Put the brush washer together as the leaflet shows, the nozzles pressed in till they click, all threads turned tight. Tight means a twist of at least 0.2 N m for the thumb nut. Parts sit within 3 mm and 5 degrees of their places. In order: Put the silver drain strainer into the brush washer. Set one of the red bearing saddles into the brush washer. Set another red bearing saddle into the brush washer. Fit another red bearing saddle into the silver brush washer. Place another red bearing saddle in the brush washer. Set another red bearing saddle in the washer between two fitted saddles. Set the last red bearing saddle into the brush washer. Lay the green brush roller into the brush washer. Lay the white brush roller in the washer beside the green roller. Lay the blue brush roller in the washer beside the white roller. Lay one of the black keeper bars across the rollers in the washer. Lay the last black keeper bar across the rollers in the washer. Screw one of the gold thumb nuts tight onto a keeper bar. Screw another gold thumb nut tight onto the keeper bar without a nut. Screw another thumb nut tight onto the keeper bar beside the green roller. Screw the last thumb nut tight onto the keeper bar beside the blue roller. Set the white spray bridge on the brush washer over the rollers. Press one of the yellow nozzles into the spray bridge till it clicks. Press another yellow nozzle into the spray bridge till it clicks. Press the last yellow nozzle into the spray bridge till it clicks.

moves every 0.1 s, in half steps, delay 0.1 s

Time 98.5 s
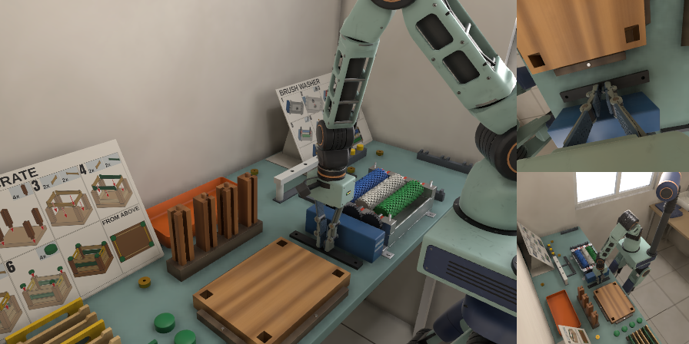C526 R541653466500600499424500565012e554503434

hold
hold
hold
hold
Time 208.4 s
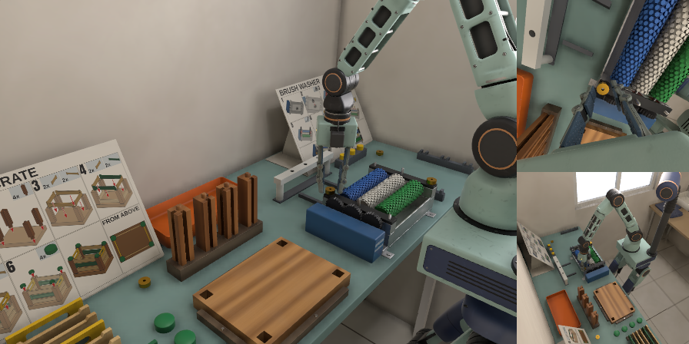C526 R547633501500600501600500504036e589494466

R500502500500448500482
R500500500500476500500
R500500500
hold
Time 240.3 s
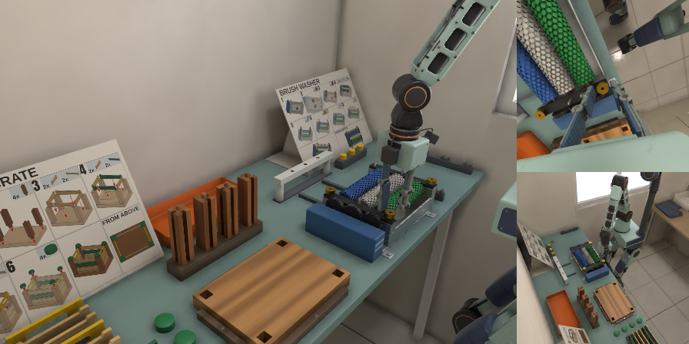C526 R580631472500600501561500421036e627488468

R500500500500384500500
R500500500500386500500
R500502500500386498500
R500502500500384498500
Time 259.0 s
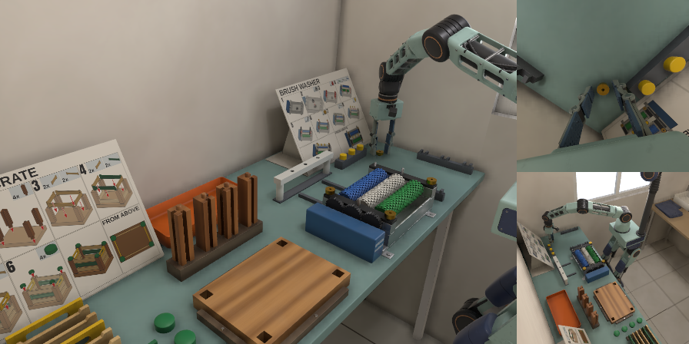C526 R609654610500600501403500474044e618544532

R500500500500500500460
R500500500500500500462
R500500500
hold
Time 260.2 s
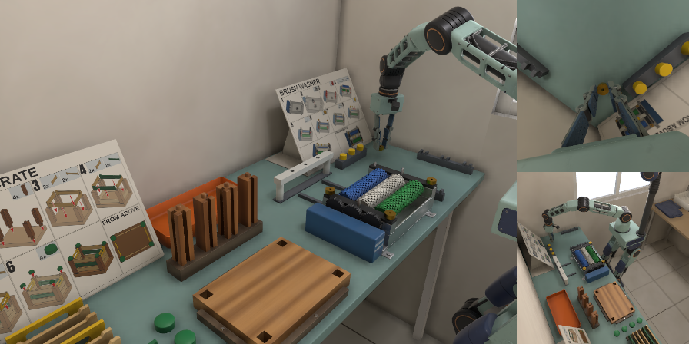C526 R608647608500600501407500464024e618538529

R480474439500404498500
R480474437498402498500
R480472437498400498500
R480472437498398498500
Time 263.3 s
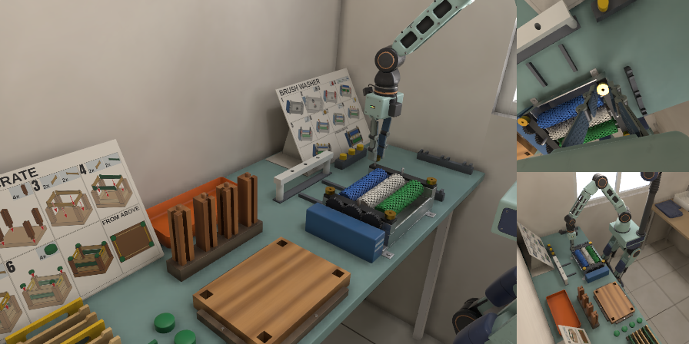C526 R588629546500600501579500561024e638499507

R500510500
hold
hold
R500502500
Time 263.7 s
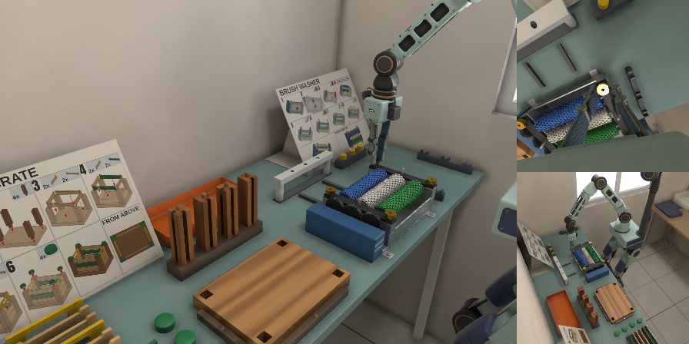C526 R588632545501600500579499561024e637500508

hold
R500502500
hold
hold
R500502500500542500500
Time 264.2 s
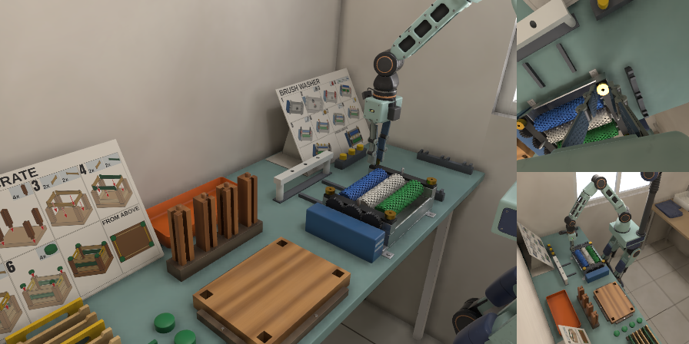C526 R588632545501600500579499561024e637500508

R500502500500584500500
R500502500500604500500
R500502498500612500500
R500502498502616500500
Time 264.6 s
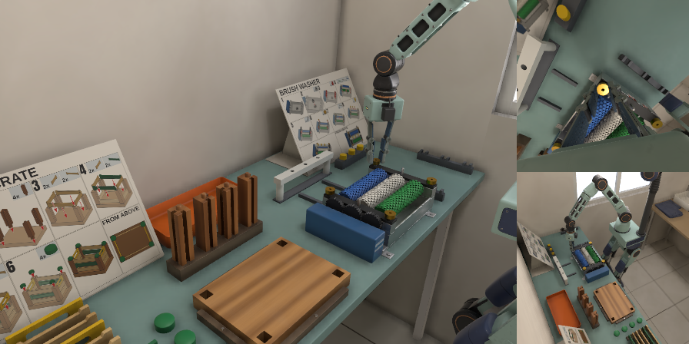C526 R588632546500600500600500504024e634499505

R500502498502616500500
R500502498500616500500
R500502498500614502500
R500502498502616502500
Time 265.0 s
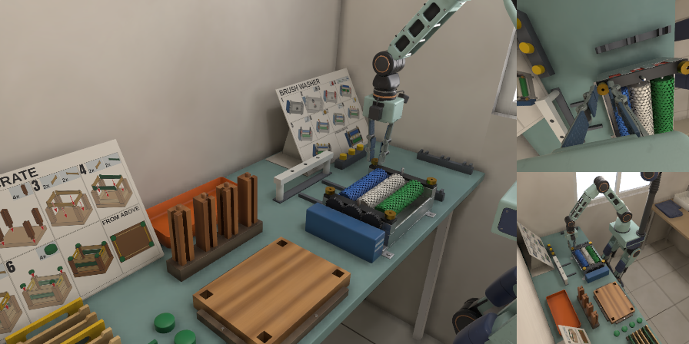C526 R588632545500600500566500425024e628499501

R500500498502616500500
R500500498502614500500
R500500498502614500500
R500500498502616500500
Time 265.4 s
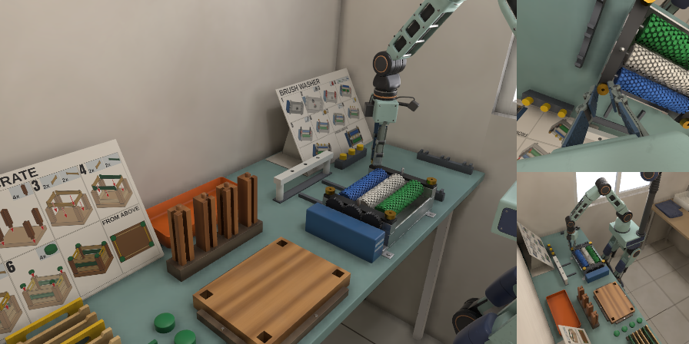C526 R588632545500600500485500401024e623499496

R500500498502614500500
R498500498502614500500e467508471
R498500498502616500500
R498500498502616500500
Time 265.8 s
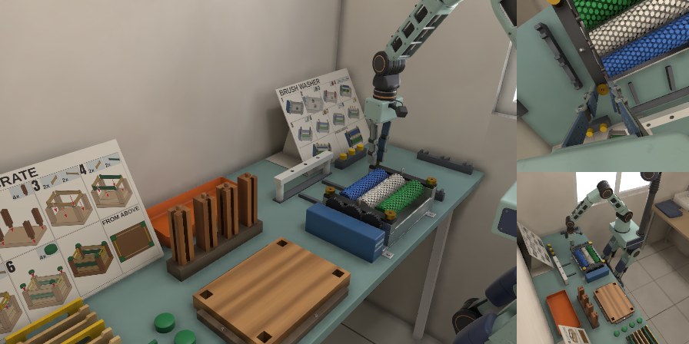C526 R588632545500600500414500449024e616500490

R498500498502614500500
R498500500502614500500
R498500500502614500500
R500500500502614502500e464516469
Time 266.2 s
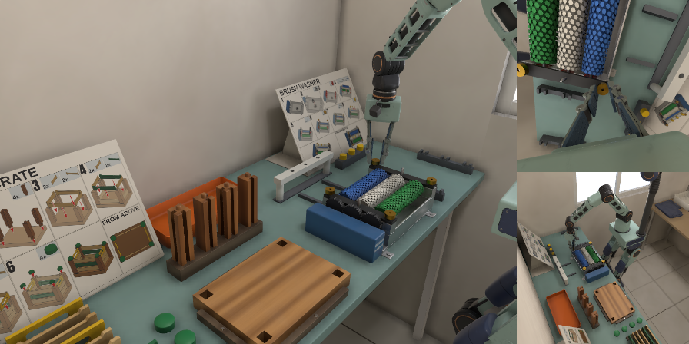C526 R587632545501600500406501534024e610502485

R500500500502616502500
R500500500502616500500
R500500500502614500500
R500500500502616500500
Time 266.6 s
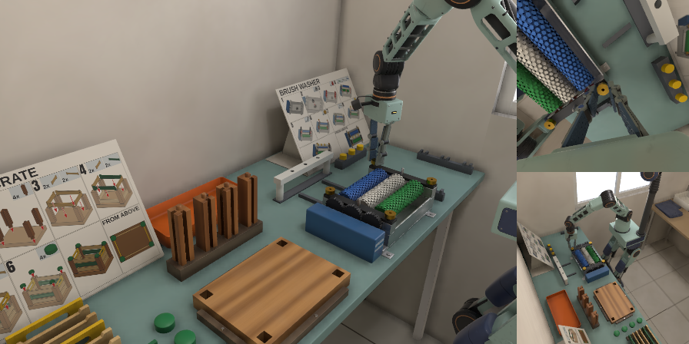C526 R587632545500600499466501594024e602507479

R500500500504614499500
R500498500504616499500
R500498498502614500500
R500498498502614500500
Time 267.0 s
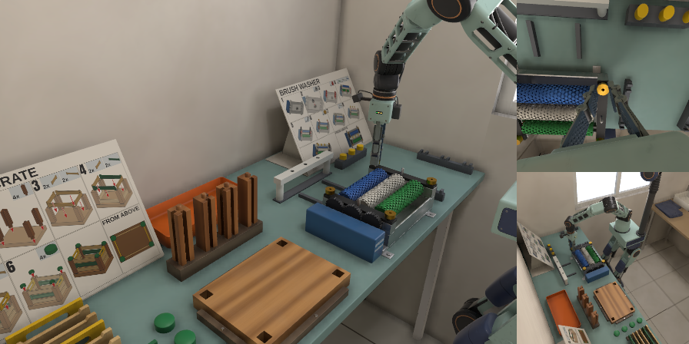C526 R587632545500600500541500591024e595512474

R500498498502614500500e467536471
R500498498502604500500
R500498498502586500500
R500498498502550500500
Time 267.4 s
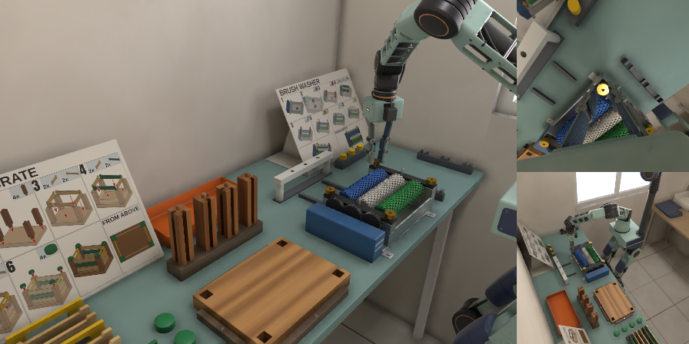C526 R587632545500600500597500522024e589519469

hold
R498498498500502500500
hold
R498498498500498500512
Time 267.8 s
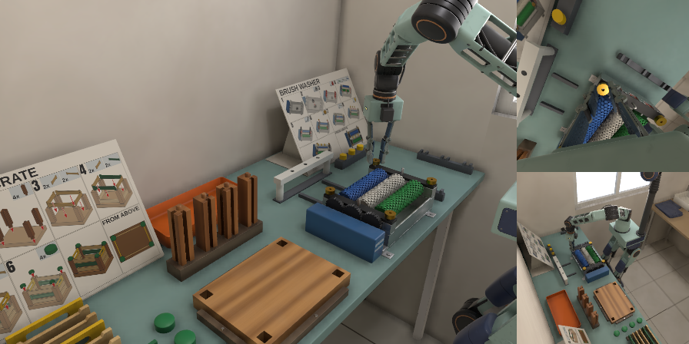C526 R587632545500600500600500508024e587521468

hold
hold
R502502500
R502502500500494500500
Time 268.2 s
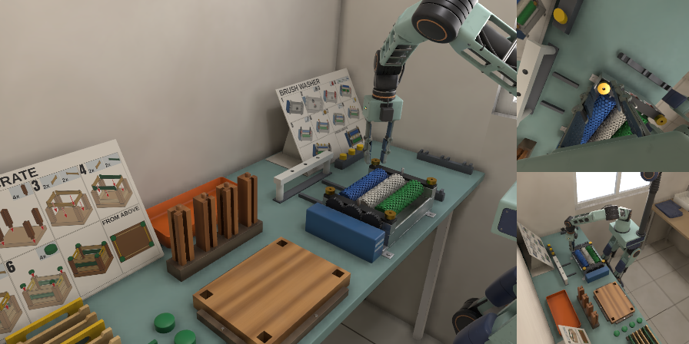C526 R587632545500600500600500508036e587521467

R502496502500458500500
R502492502498420498500
R502496502498398498500
R500500500500388500500e527470519
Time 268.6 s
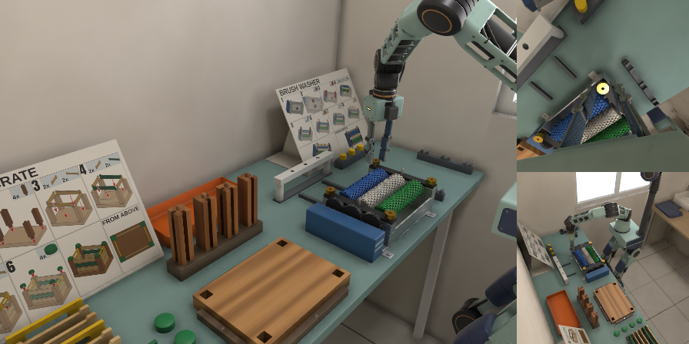C526 R587631545501600500592500538036e590518469

R500498500500386500500
R500498500500384498500
R500500500498384498500
R502500500498384500500
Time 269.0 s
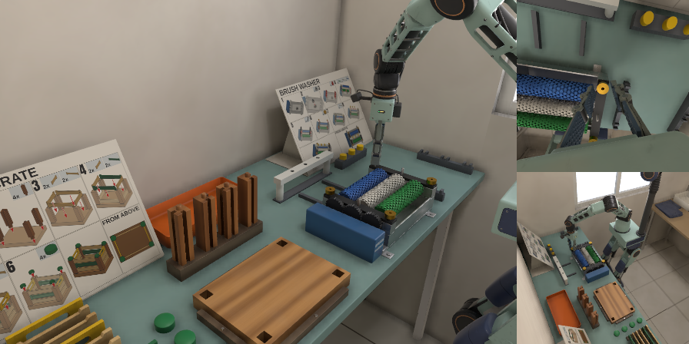C526 R587631545501600500519499598036e596511474

R502500500498386500500
R500500500500384500500
R498500500500384500500e527482521
R500500500498384498500
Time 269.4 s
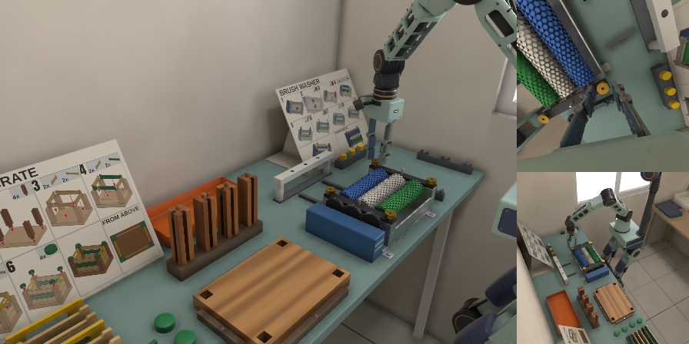C526 R587631545500600501436500577036e604505480

R502500500498386498500
R500500500500386500500
R500500500500386500500
R500500500498384498500
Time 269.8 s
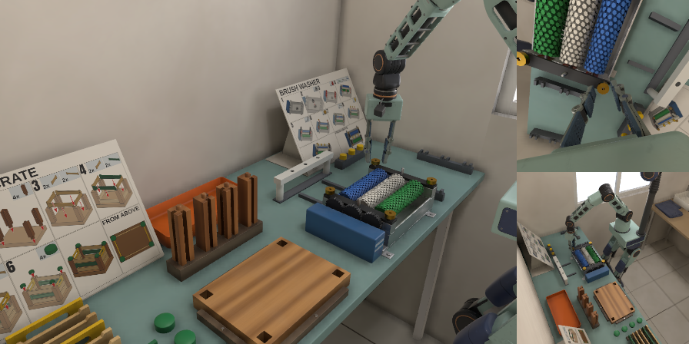C526 R588631545500600501400500499036e611502485

R500500500498384498500
R500500500498382500500
R502500500498386500500
R500500500500386500500
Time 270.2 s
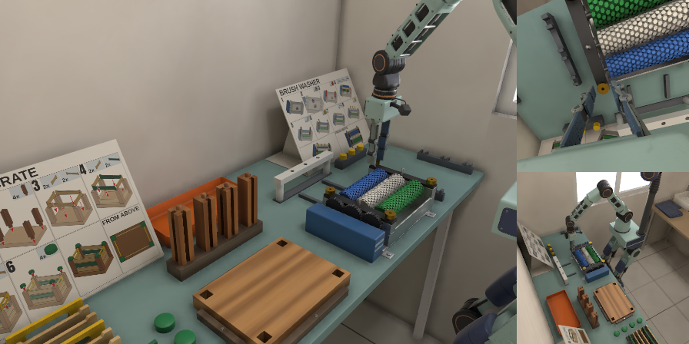C526 R588631545501600500437500422036e618499491

R500500500500384500500e522496518
R500500500498386498500
R500500500498384498500
R500500500500384500500
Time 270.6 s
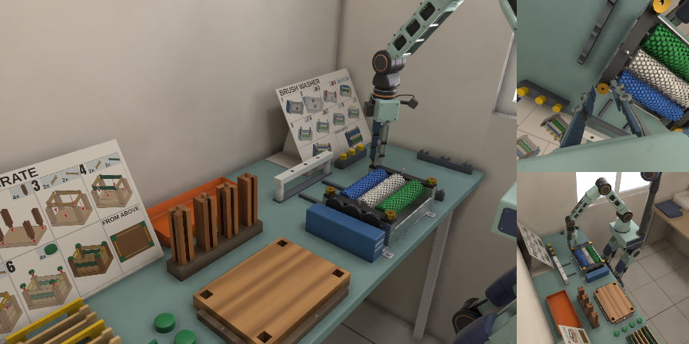C526 R588631545501600500520500402036e623499496

R500500500500384500500
R500502500498386500500
R500502500498386500500
R500502500500390500500
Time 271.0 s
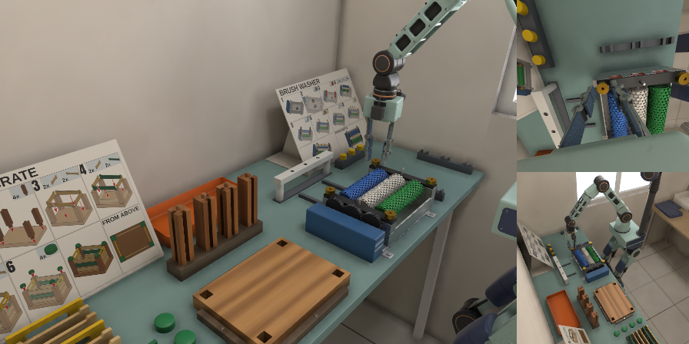C526 R588631545501600500583500444036e629498501

R500502498500416500500
R500502500500446500478
R500500500500474500500
hold
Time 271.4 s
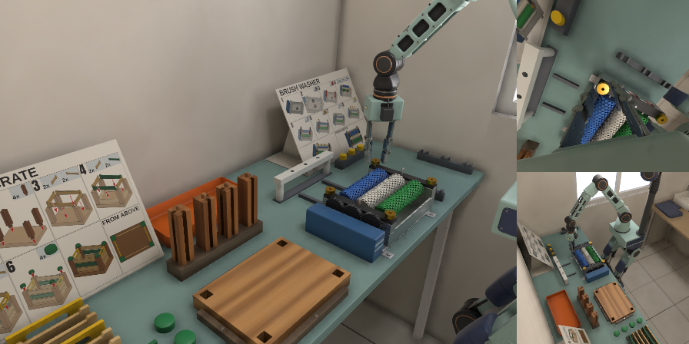C526 R588632545501600501600499505036e634499505

hold
hold
hold
hold
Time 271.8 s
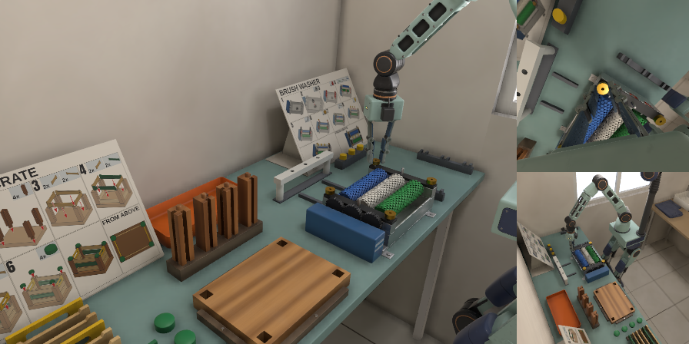C526 R588632545501600501600499508024e634499505

hold
R500500500500540500500e485498487
R500500500500582500500
R500500500500602500500
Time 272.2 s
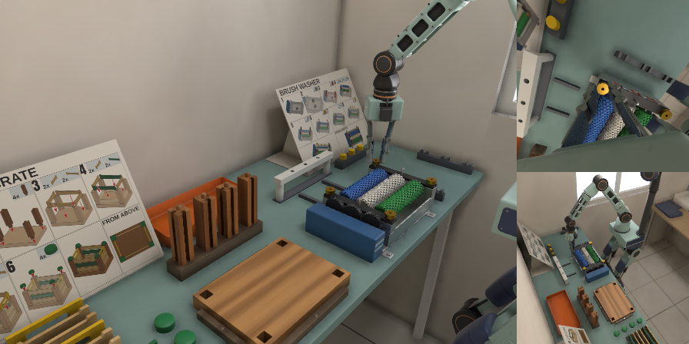C526 R588632545501600500599499487024e633499504

R500500500500610500500
R500500500502612500500
R500500500502612500500
R502500500502612502500
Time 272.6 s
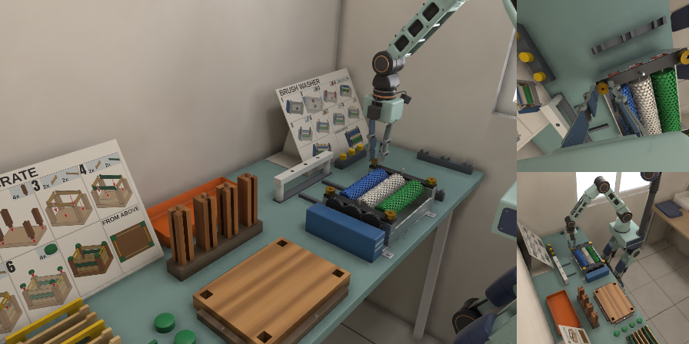C526 R588632545501600500557500418024e627499499

R502500500502612502500
R502500500502612500500
R502500500502612500500
R502500500502612500500e467506472
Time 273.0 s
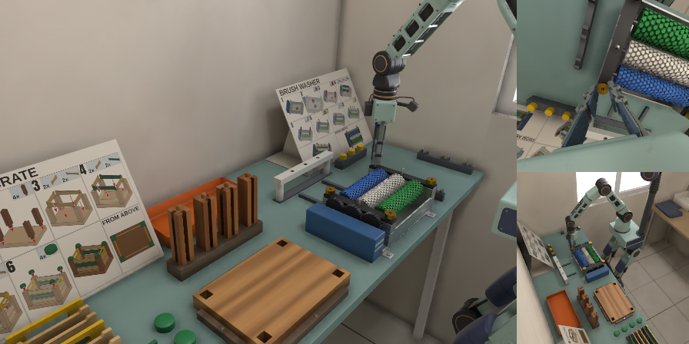C526 R588632545500600500475500403024e622499495

R502500500502612500500
R502500500502612500500
R502500500502612500500
R502500500502614500500
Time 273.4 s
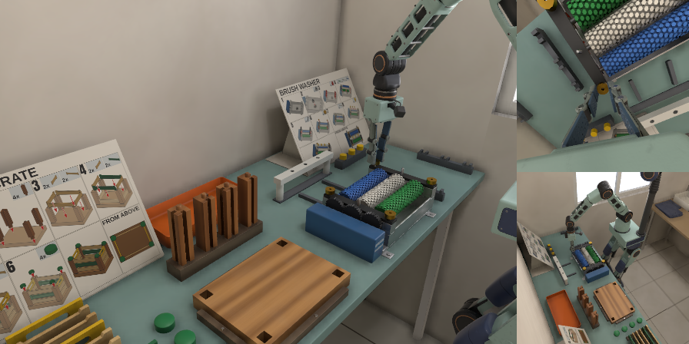C526 R588632545500600500410500455024e616500490

R502500500502614500500
R502500500502612500500
R500500500502612500500
R500500500502612500500e464518469
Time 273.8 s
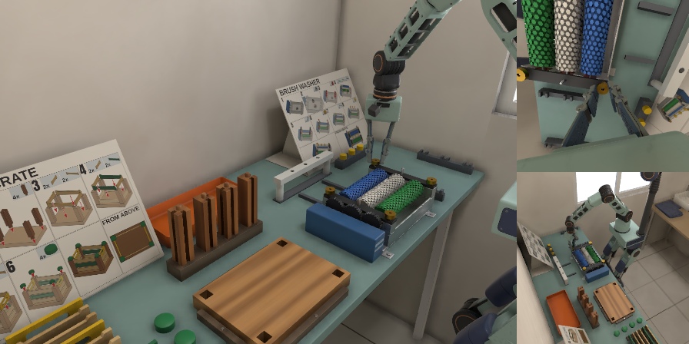C526 R588632545500600500408500540024e609502485

R500500500502612500500
R500500500502610500500
R500500500502612500500
R500500500502612500500
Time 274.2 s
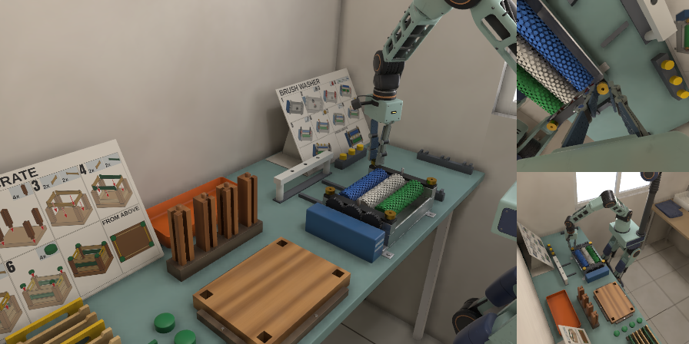C526 R588632545500600499470501595024e602507479

R500498500502612500500
R500498500504612499500e464530467
R500498500504612499500
R500498500504612499500
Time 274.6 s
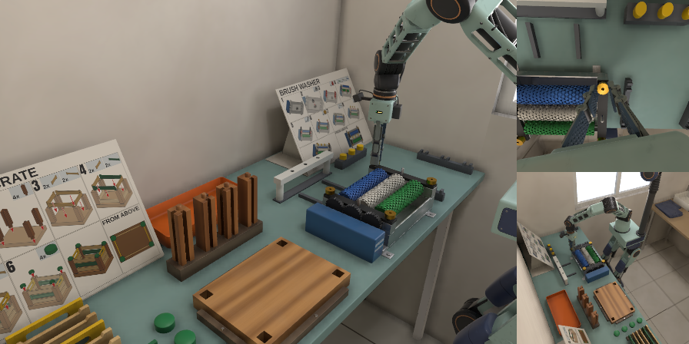C526 R588632545500600499543501590024e595512474

R500498500502610500500
R500498500502600500500
R500498500502584500500
R500498500502550500500e484520485
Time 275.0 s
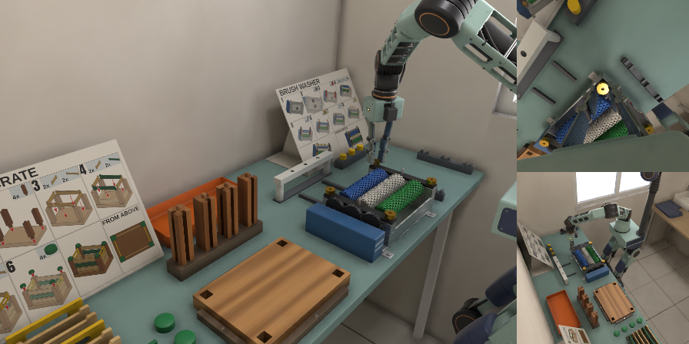C526 R588632545500600500597500523024e589519469

hold
hold
hold
hold
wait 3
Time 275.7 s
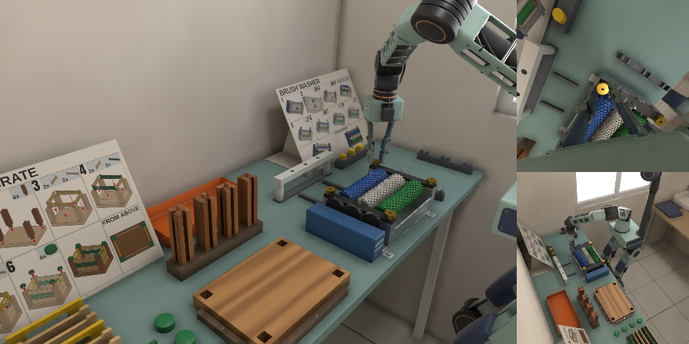C526 R588632545500600500600500509024e587521467

R500496500502500500512
hold
hold
hold
R500500500500478498500
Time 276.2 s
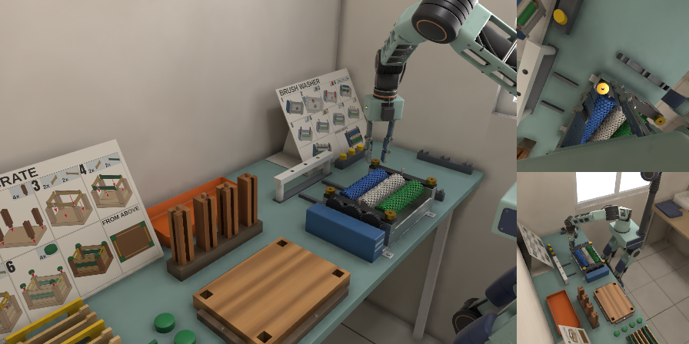C526 R588632545500600501600500509036e587521467

R500498500498438498500
R500498500498406500500
R502498502500392500500
R502498500500386498500
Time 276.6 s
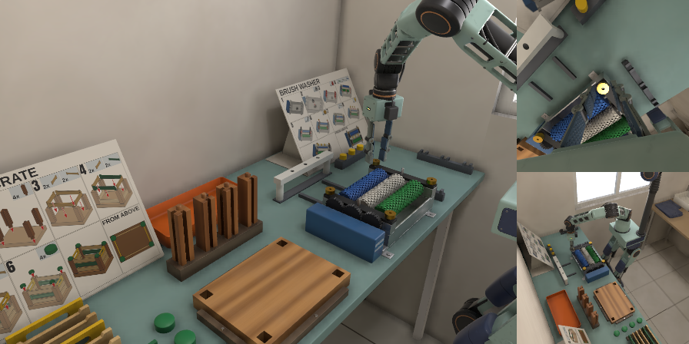C526 R587631545501600500592499539036e590517469

R500500500500384498500e527472521
R500500500498384500500
R500500498498386500500
R500500500498384498500
